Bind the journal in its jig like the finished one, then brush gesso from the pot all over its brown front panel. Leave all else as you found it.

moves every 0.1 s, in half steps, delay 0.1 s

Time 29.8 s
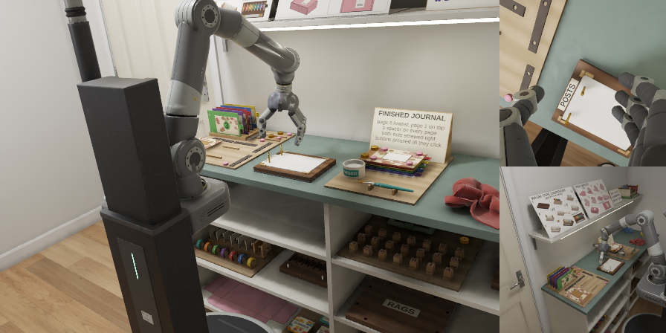C522 R521631642489598515597514480109t500428676i530560678m500560678r470560678e467517568

R473480577524462504500t500509499i500488500m500488500r500488500
R473482577525462502500t500510500i500488500m500488500r500488500
R472482579525462500500t500511500i500488500m500488500r500488500
R472482579525462500500t500512500i500488500m500488500r500488500
R474480580528464499500t500511500i500488500m500488500r500488500
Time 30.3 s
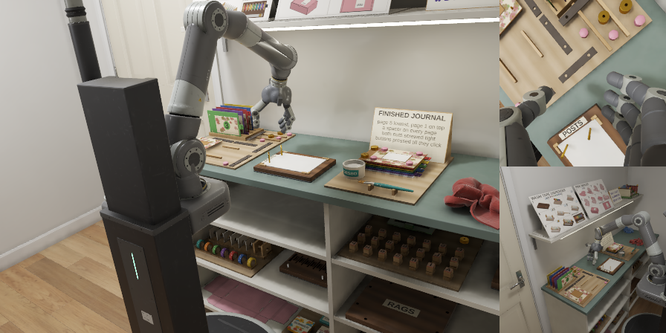C522 R512626664478593530596517520077t500442676i530542678m500542678r470542678e472520572

R473482577528464497500t500512500i500488500m500488500r500488500
R472482579528464497500t500512500i500488500m500488500r500488500
R472482579529466495500t500512500i500488500m500488500r500488500
R475484578529468495500t500512500i500488500m500488500r500488500
R475484572527472495500t500512500i500489500m500489500r500489500
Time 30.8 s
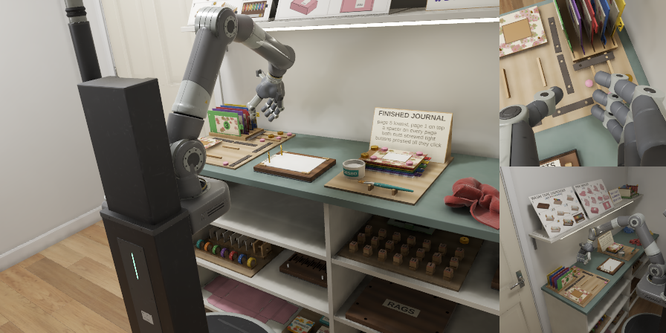C522 R504621687467584543583504555042t500459676i530524678m500524678r470524678e478525578

R478486564525474494500t500512500i500495500m500495500r500495500
R480490552521480495500t500512500i500496500m500496500r500496500
R479496543516486497500t500512500
R475502536511492498500t500512500i500498500m500498500r500498500
R472508531507496498500t500502499i500497499m500497499r500497499
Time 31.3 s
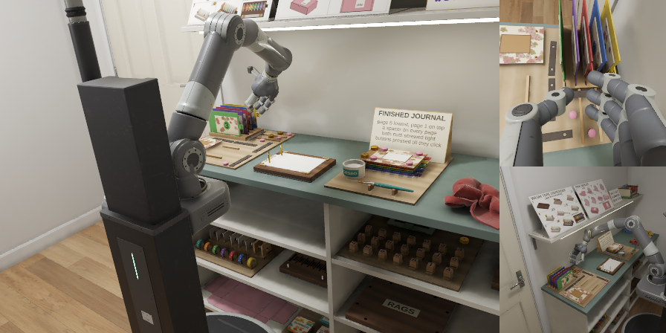C522 R498618702461576551570489570016t500476676i530515678m500515678r470515678e484530583

R473508522t500502500i500499500m500499500r500499500
R480508516t500502500i500499500m500499500r500499500
R489506509t500507498i500498499m500498499r500498499
R496502505t500504500i500501500m500501500r500501500
Rt500503499i500499499m500499499r500499499
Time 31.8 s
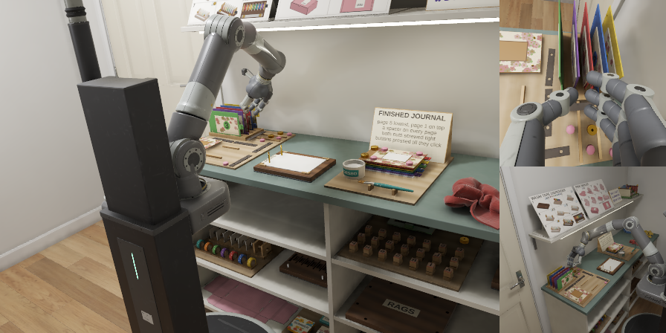C522 R492620707461576552569487571008t500482675i530513678m500513678r470513678e483531586

R500500500t500500501i500501501m500501501r500501501
Rt500501500i500499500m500499500r500499500
Rt500505498i500497499m500497499r500497499
R498500499t500500501i500501500m500501500r500501500
R487506506t500499501
R475510517
R471512522
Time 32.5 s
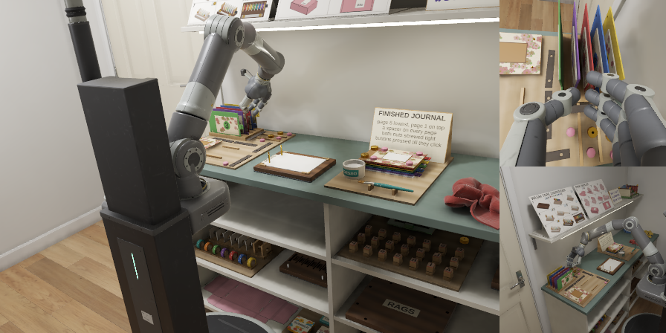C522 R490621709461576553569487571007t500484675i530514678m500514678r470514678e483531587

R474512519
R480508514
R485504512502500501500
R494502506
R497502501
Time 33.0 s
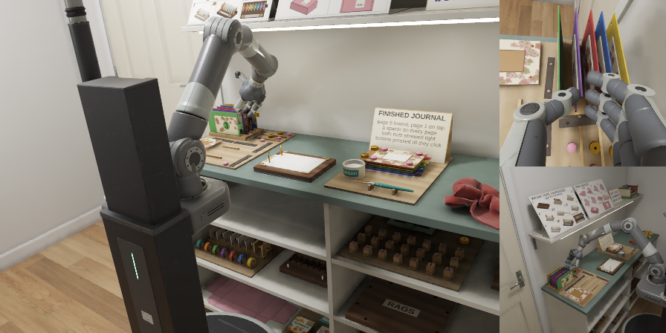C522 R485623713461575553569486571007t500484675i530514678m500514678r470514678e482533590

hold
Rt500498500
Rt500502500i500497500m500497500r500497500
Rt500503500i500496500m500496500r500496500
Rt500503501i500495500m500495500r500495500
Rt500503501i500495500m500495500r500495500
Rt500499500i500499500m500499500r500499500
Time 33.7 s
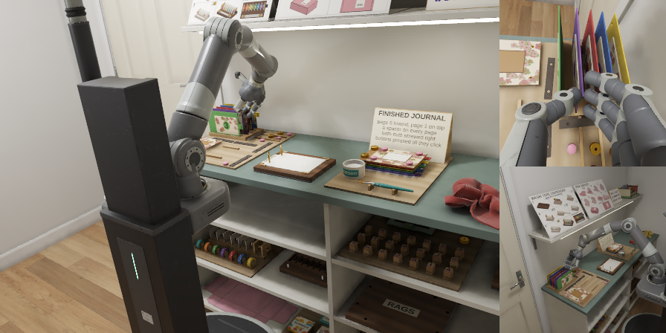C522 R485623713461575553569487571001t500487675i530511678m500511678r470511678e482533590

Rt500502499m500499499
Rt500505497i500499499m500497498r500499499
Rt500507497i500498499m500496498r500498499
hold
Ri500498499m500495498r500498499
hold
Rm500494498
hold
R500498500
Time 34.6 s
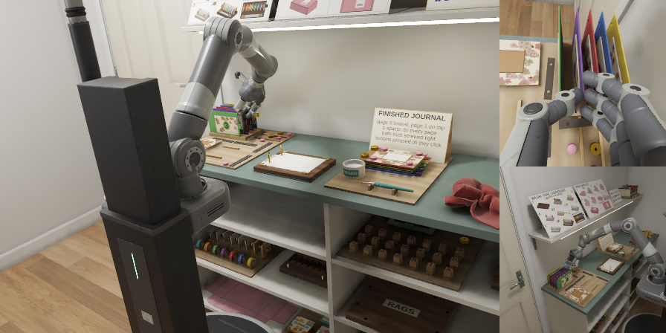C522 R485623713461575553569487571000t500489675i530507676m500511678r470507676e482533590

R501484498
R503470497
R515470488
R526480481
R533490473
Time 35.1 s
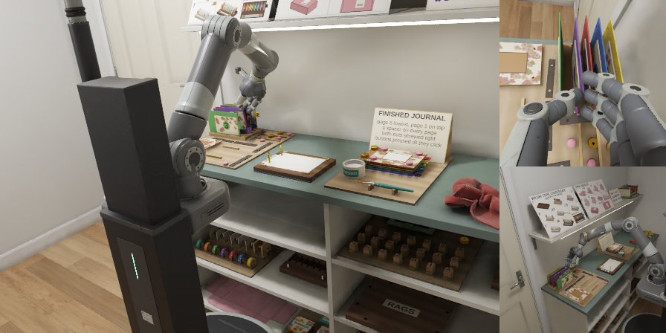C522 R487618711461575553569486571000t500489675i530507676m500511678r470507676e481531589

R535498472
R529504478
R515512488
R506510496
hold
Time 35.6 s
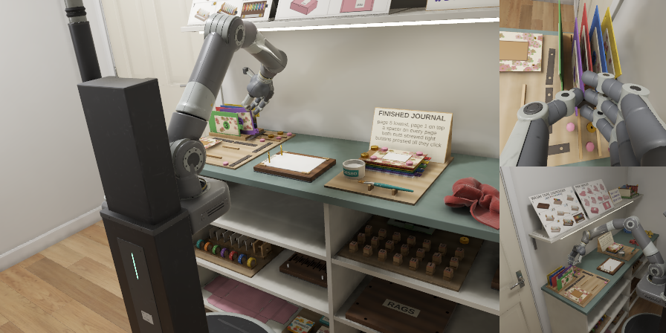C522 R493619706461575553569487571000t500489675i530507676m500512678r470507676e483531585

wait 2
Rt500502499m500496499
Rt500501500m500499500
Rt500499500i500502500m500501500r500502500
Rt500497500i500503500m500503500r500503500
Rt500496500i500505500m500504500r500505500
Rt500493500i500508500m500506499r500508500
Rt500493501i500508501m500504500r500508501
hold
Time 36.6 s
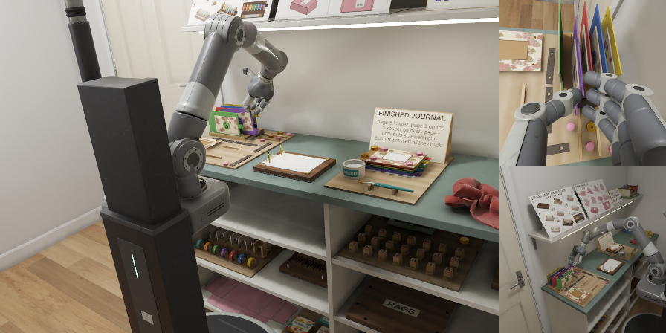C522 R494619706461575553569487571008t500485675i530512676m500516678r470512676e484531585

Rm500501500
Rt500498500i500502501r500502501
R501506498503500503500
R501516498510502514500t500499500
R503524497517502523500
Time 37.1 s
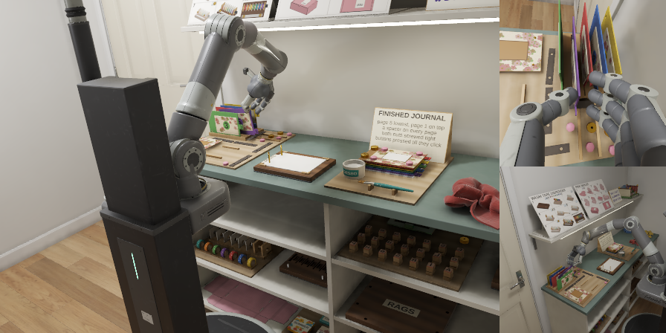C522 R494619706460574554570486571015t500480676i530518678m500519678r470518678e484531585

R507528498522500529500
R504530499524500529500
R503532499523502531500
R500530500523502531500
R499532502523502531500
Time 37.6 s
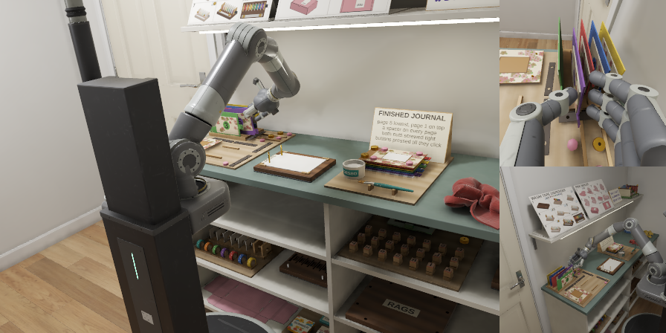C522 R494627706445551566573492568016t500480676i530518678m500519678r470518678e501540582

R499530504522502529500
R499526502519500524500
R497516501513500517500
hold
hold
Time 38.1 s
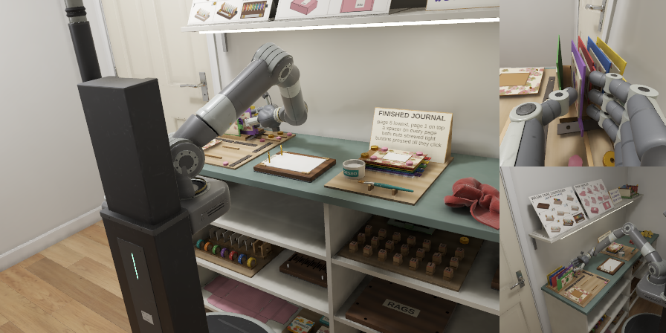C522 R493633707436524573575498566016t500480676i530518678m500519678r470518678e517557580

R500500500
hold
hold
Rt500503500i500497500m500497500r500497500
Rt500504500i500495500m500495500r500495500
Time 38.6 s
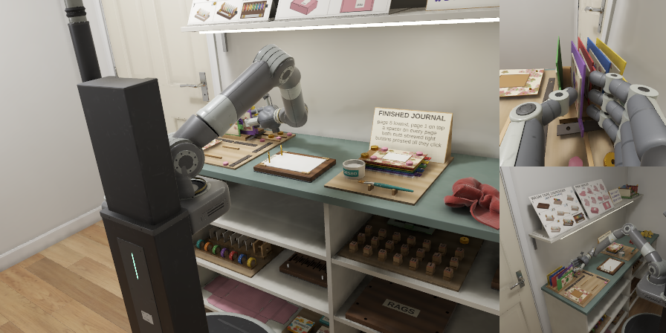C522 R493633707436523573575498566016t500480676i530518678m500519678r470518678e517557580

Rt500504500m500495500
Rt500504500i500495500m500495500r500495500
Rt500499500i500495500m500495500r500495500
Rt500499500i500495500m500495500r500495500
Ri500495500m500495500r500495500
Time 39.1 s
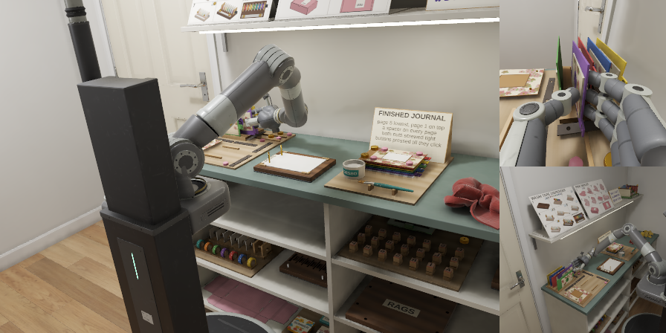C522 R493633707436523573575498566005t500483676i530511678m500511678r470511678e517557580

Rt500511496i500496498m500496498r500496498
Rt500524489i500492495m500491495r500491495
Rt500534481i500486492m500485492r500486492
Rt500531483r500485493
Ri500484493r500484493
Rm500484493
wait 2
R501484498
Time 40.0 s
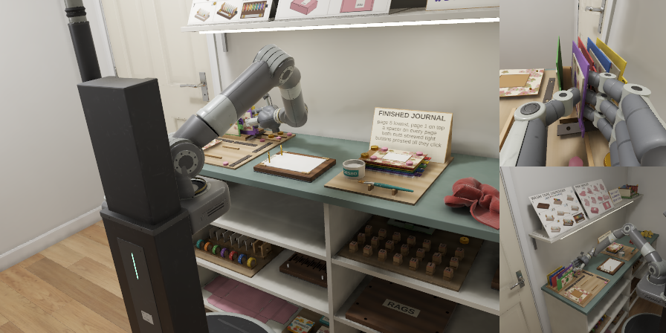C522 R493633707436523573575498566000t500486675i530509677m500509677r470508677e517557580

R501470498
R506462494
R515462486
R535468472502500501500
R553478457
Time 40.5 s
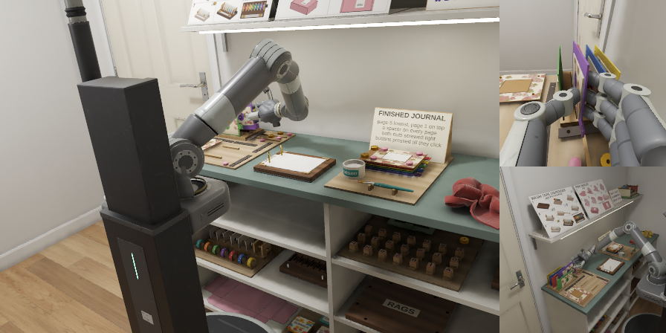C522 R495626705436523574575498566000t500486675i530509677m500509677r470509677e515552578

R575480441
R585478432
R581480431497500503500
R571484436494500506500
R551490444492498510500
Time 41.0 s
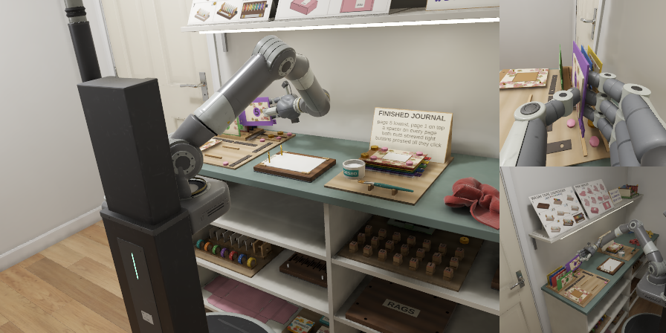C522 R515620689437523574576499565000t500486675i530509677m500509677r470509677e518550567

R535496442487498514500
R530498426474500525500
R532498407465502532500
R537500394462502537500
R537500388458502541500
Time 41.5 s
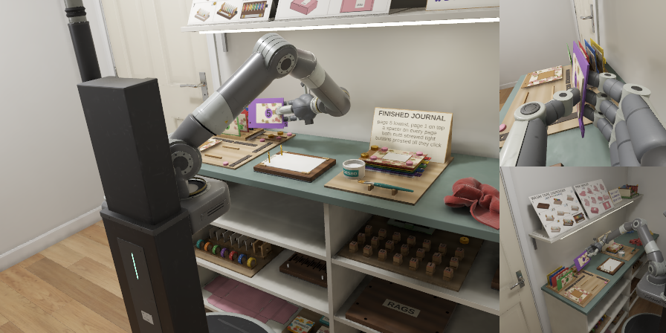C522 R526618669433525570574525562000t500486675i530509677m500509677r470509677e518547559

R537500386457502540500
R537500388455502539500
R537502388453502539500
R537502388453502537500
R536504396457502534500
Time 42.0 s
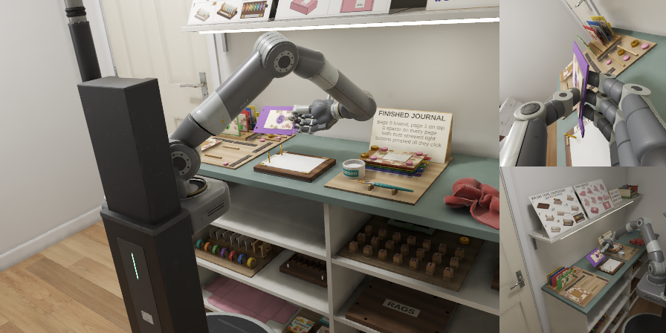C522 R537618638426527562558572538000t500486675i530509677m500509677r470508677e518545550

R532510407459502532500
R525518422463502527500
R520526435468500525500
R518536449471500522500
R514546460472500520500
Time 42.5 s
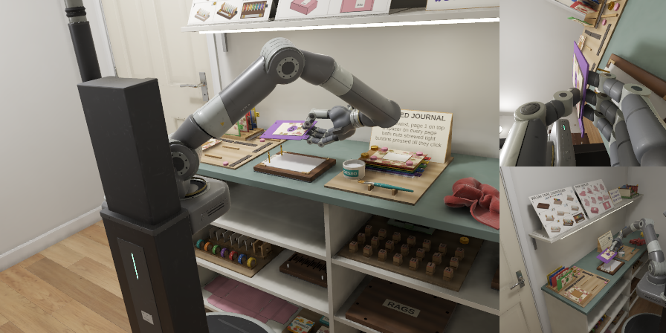C522 R545622613421527554535593504000t500486675i530509677m500509677r470509677e522550544

R507544473478500516500
R507534481483500511500
R504522489489500507500
R502512494495500502500
hold
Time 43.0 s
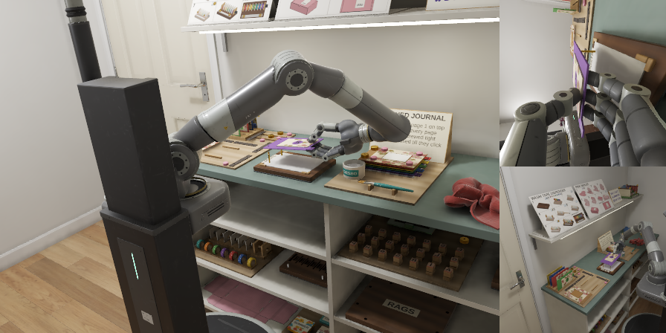C522 R548632606417527550523596486000t500486675i530509677m500509677r470509677e527558544

hold
hold
R499506497
R499514497501498498500
R500516500
R499512502
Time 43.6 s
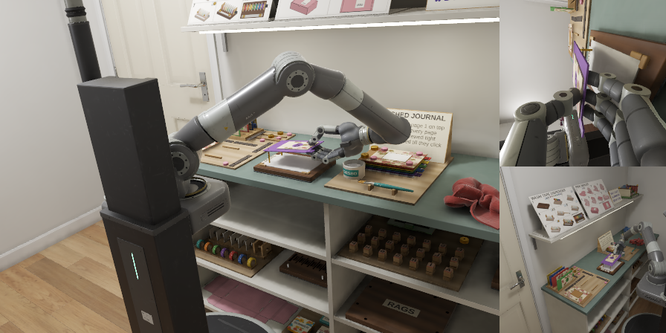C522 R548634605417527549523596486000t500486675i530509677m500509677r470509677e528559545

R498512499
R498512499499500497500
R499512502494500492500
R497510503491500489500
R495512502491500489500
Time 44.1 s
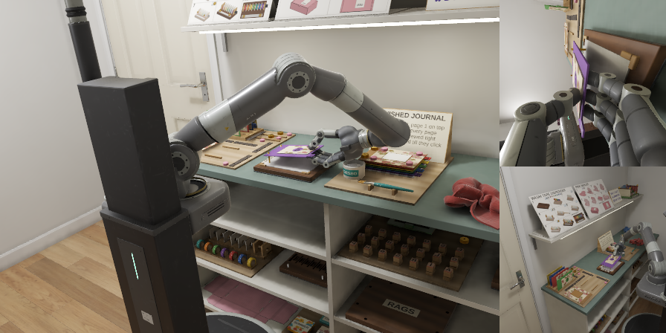C522 R548637605418531548526595484000t500486675i530509677m500509677r470509677e528559546

R497510503491500489500
R499506502
hold
hold
R500500500
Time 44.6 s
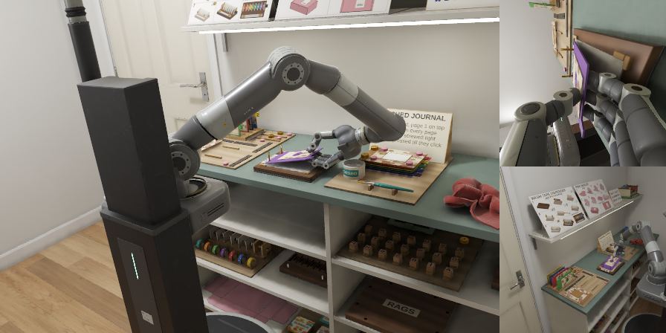C522 R547640606421539546533592479000t500486675i530509677m500509677r470509677e525555549

Rt500522489i500487495m500488495r500488495
Rt500508497i500496498m500496498r500496498
Rt500499500i500501500m500501500r500501500
Rt500498500i500502500m500502500r500502500
Rt500497500i500503500m500503500r500503500
Rt500496500i500504500m500504500r500504500
Rt500487500i500514500m500514500r500514500
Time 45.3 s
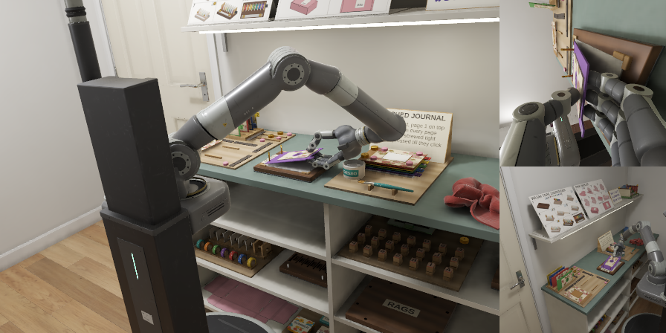C522 R547640606421539546533592479006t500483675i530513678m500512678r470512678e525555549

Ri500514500m500514500r500514500
Rt500492500r500511500
Ri500507500
R498502499498500499500i500507501m500503500
R496498501496500494500t500499501m500503501r500502501
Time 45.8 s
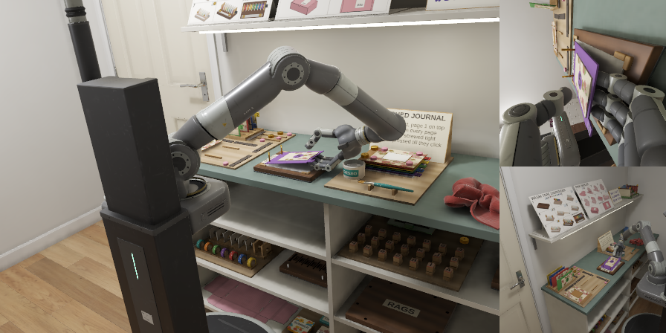C522 R547639606421539546533592479030t500471675i530524677m500525677r470526678e525555549

R494496504491500489500i500507502m500503501
R492494506489500488500t500499500r500501500
R494494504489500488500m500500499
R497496501489500488500i500499500m500499500
R501498498489500488500i500497499
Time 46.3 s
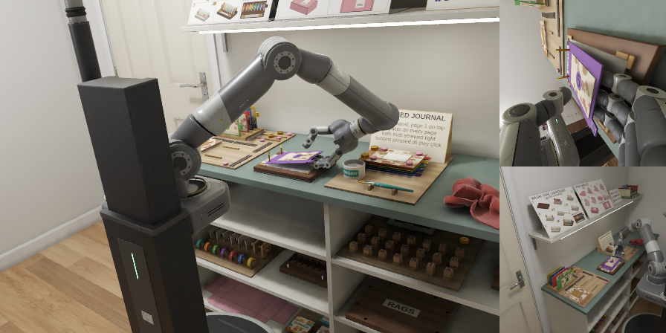C522 R546639607425551543542586471034t500470676i530530679m500528678r470528678e520548552

R503500497488500485500
R506500496487500483500
R508500494484500480500
R509500493483500477500
R510502491483500477500
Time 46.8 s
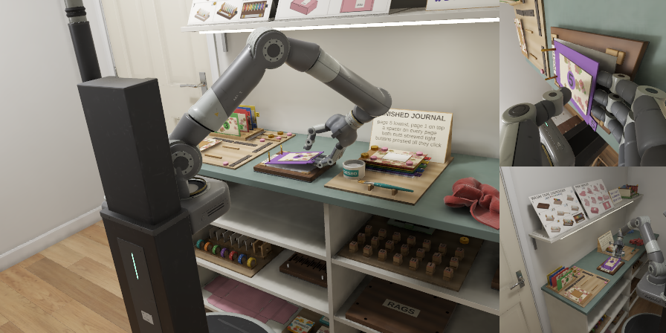C522 R547639605435567535555574461034t500470676i530528678m500527678r470528678e513541556

R511504491483500477500
R514504490479498476500
R514500490479498474500
R515494488481500476500
R515484488485500482500
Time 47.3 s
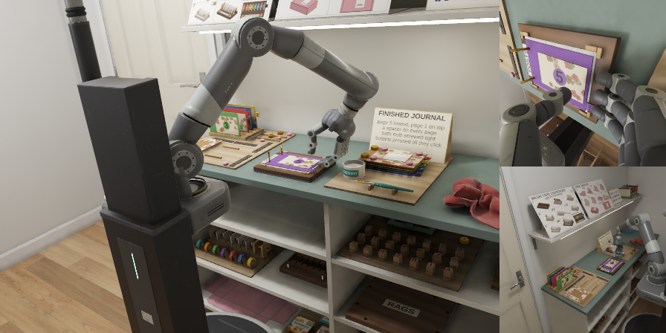C522 R551640602453586521570551450034t500470676i530528678m500527678r470528678e503533560

R506472494493502489500
R492466504500504494500
R469478515505506493500
R454496529507508492500
R454504529506508494500
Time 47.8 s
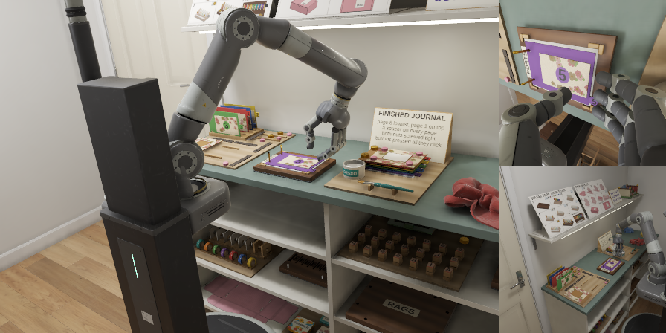C522 R549634603462590521572543446034t500470676i530528678m500527678r470528678e494526560

R466504520506506496500
R479502512503504497500
R489500507503502499500
hold
hold
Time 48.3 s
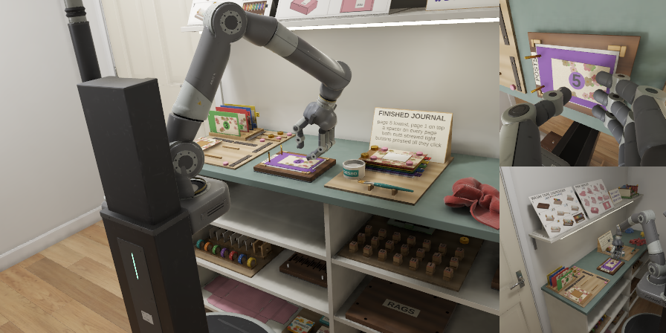C522 R542635608467591526572542444034t500470676i530528678m500527678r470528678e486522559

hold
hold
Rt500497502i500505502m500503501r500505502
Rt500482506i500521504m500518504r500521504
Rt500459506i500554501m500541505r500554501
Rt500446500i500580484m500553500r500580484
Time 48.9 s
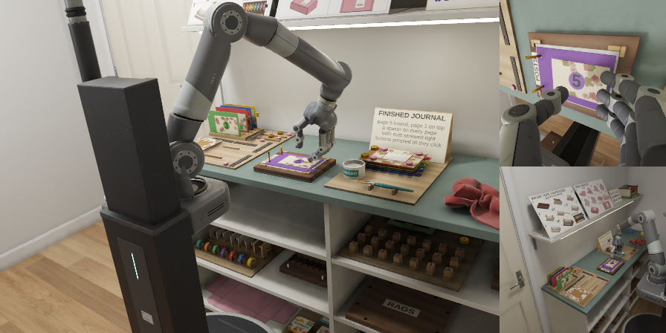C522 R542635608466590526571543444054t500461680i530541682m500538682r470541682e486522558

Rt500457496i500564481m500544495r500565481
Ri500536483m500525494
Rt500486495i500516490r500516489
Ri500510492r500511491
Ri500508494
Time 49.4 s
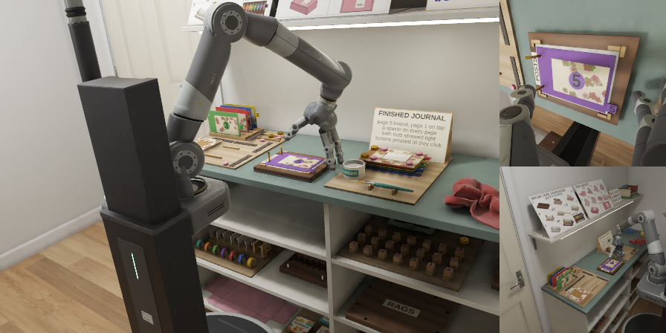C522 R542635608466591526571543444152t500411678i530619662m500590678r470618662e486522559

R495496507499500497500t500506499m500492500
R489490519497500497500t500511500m500488500
R480484540496500494500t500510499m500489499
R474482557496500492500t500509499m500490499
R465484570494500492500t500507499m500489499
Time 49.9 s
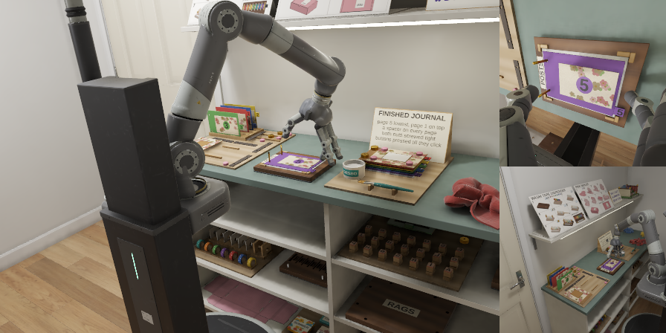C522 R539633614470592524573539443134t500419676i530623659m500577678r470624657e483521560

R459488583493500491500t500507500m500488500
R457490589491498489500t500507499m500487500
R456494591491498489500t500507500m500487501
R455496592491500489500t500508500m500487501
R455500592491500489500t500508500m500488500
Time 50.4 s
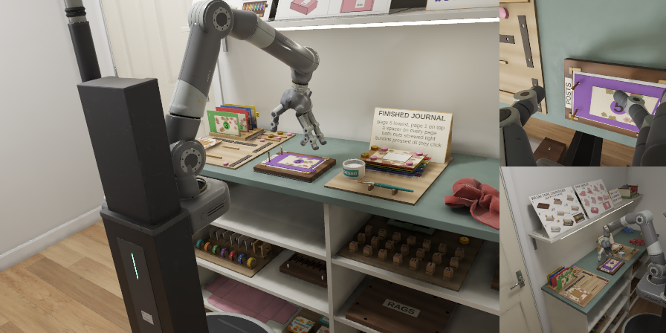C522 R528630637478596516576527441105t500430676i530623659m500558678r470624657e476519567

R455500592493500489500t500509500m500489497
R457502589493500489500t500509500m500488491
R460504584493500489500t500510500m500487485
R463508576495498490500t500510500m500488486
R466512567494498492500t500510500m500490491
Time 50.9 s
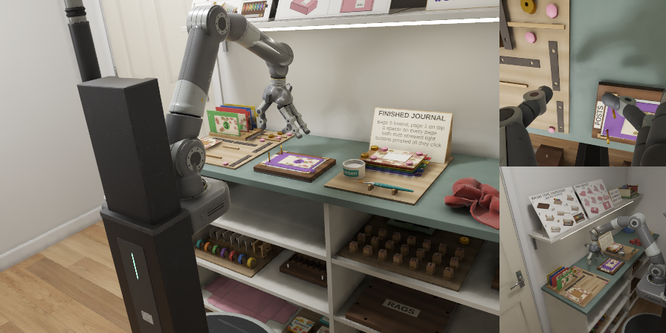C522 R516631662489599508579514440072t500442676i530623659m500537666r470624657e473523579

R471516558494500492500t500510496m500490496
R477522547496500492500t500512490
R481526538496500492500t500512486m500494500e500518530
R485532531496500492500t500512486m500495500
R488544528496500494500t500510490m500496500
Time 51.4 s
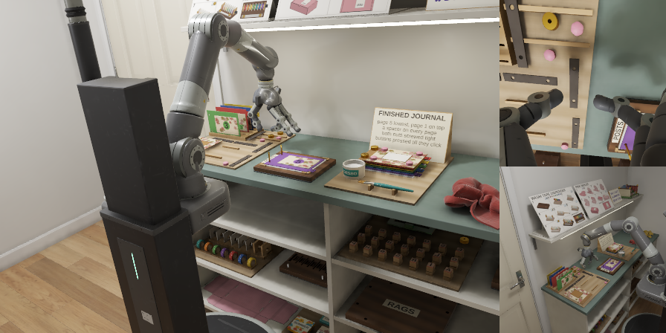C522 R509637675496600503580505440041t500460665i530623659m500525660r470624657e471529591

R488544523498500495500t500508495
R492536516499500496500t500506499
R495522509499500497500t500505501m500499500
R499510504t500507501
R499506502t500505499i500501499m500493497r500498502
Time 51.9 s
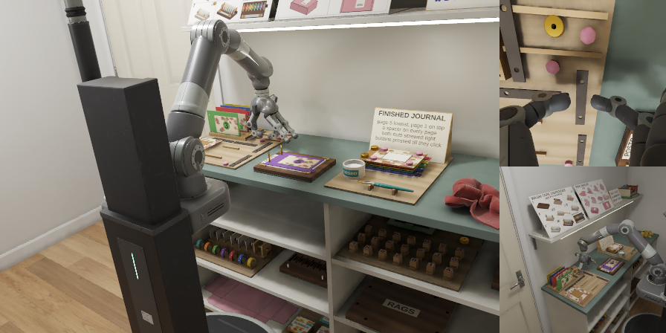C522 R507646680500600500580500440027t500471658i530623659m500521660r470624657e471534598

Rt500503500i500502498m500499500r500501500
Rt500503499i500501499m500495498r500499501
Rt500502500i500503497m500503501r500501499
Rm500503501
R500510500i500504496r500504496
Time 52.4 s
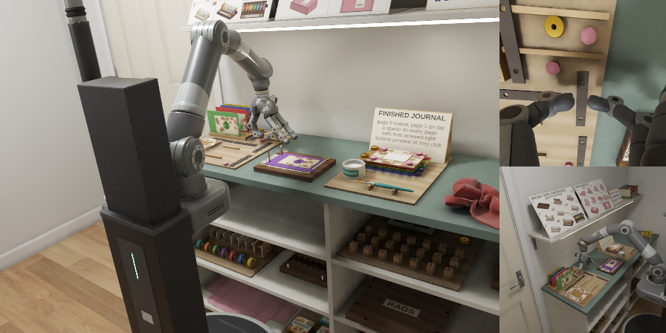C522 R507647680500600500580500440019t500476658i530622660m500518659r470622660e471534599

R500530500500498500500
R501538498
R501532498
R501520498
R500508500
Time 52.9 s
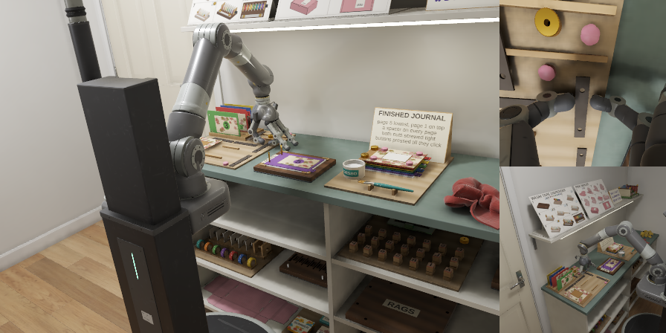C522 R507654680500600500580500440021t500477658i530622660m500521660r470622659e472536601

hold
hold
Rt500500501m500501501
Rt500504501i500503497m500497501r500503498
Rt500505501m500496501
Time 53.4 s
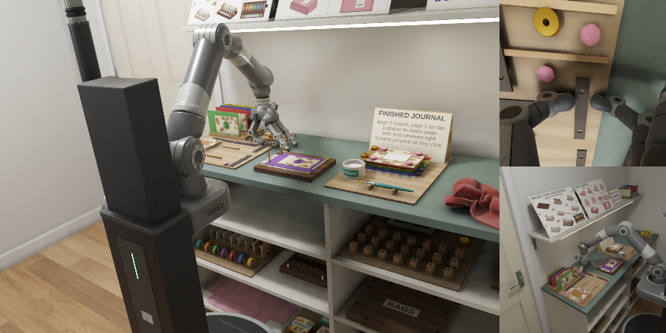C522 R507654680500600500580500440020t500477658i530622660m500520660r470622659e472537601

Rt500505500m500495500
Rt500504500m500495500
Rt500499500m500499500
Rt500500499i500503498m500497498r500498502
Rt500501498i500498501m500495497r500493506
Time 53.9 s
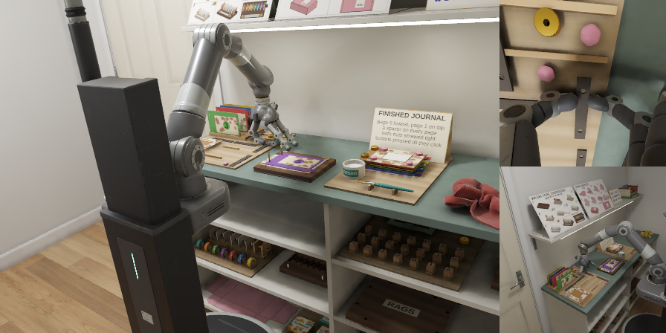C522 R507654680500600500580500440013t500481658i530621660m500517660r470624657e472537601

Ri500495504r500493506
Rt500502499i500492506r500492506
Ri500492506r500492506
Ri500492506r500492506
Ri500492505r500492505
